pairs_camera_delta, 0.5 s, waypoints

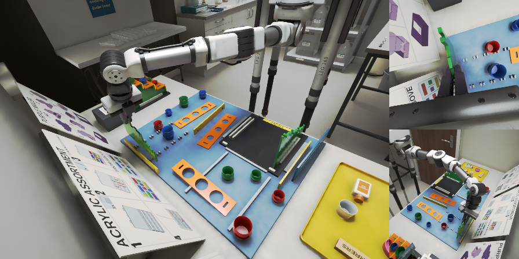R -236 -36 671, -15 55 82, 74 -49 46, 5. Base. Camera 554, -9 -75 -66

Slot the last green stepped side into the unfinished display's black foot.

position x=+7 y=-15 z=-12 rotation rx=+0.7 ry=+4.4 rz=+3.8 grip=-5 | base forward=+0 left=+0 turn_left=+0.0
